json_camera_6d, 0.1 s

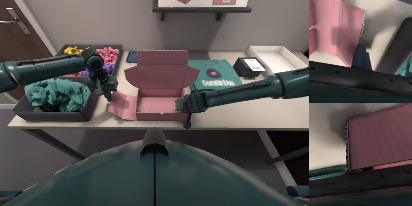R 148 21 632, 0 11 99, -100 -1 0, 9. L -214 -21 599, 1 62 79, -100 2 0, 0. Base. Head 0 52. Camera 531, 0 -62 -79
{"right": {"position": [0.148, 0.021, 0.632], "rotation": [-0.010, 0.993, -0.114, -1.000, -0.010, 0.000], "gripper": 0.009}, "left": {"position": [-0.214, -0.021, 0.599], "rotation": [0.015, 0.787, -0.616, -1.000, 0.016, -0.003], "gripper": 0.000}, "base": [0.000, 0.000, 0.000], "head": [0.001, 0.907]}

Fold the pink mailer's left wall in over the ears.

{"right": {"position": [0.147, 0.024, 0.636], "rotation": [-0.012, 0.995, -0.098, -1.000, -0.013, -0.007], "gripper": 0.000}, "left": {"position": [-0.189, -0.037, 0.579], "rotation": [0.015, 0.787, -0.617, -0.998, 0.054, 0.045], "gripper": 0.013}, "base": [0.000, 0.000, 0.000], "head": [0.003, 0.907]}
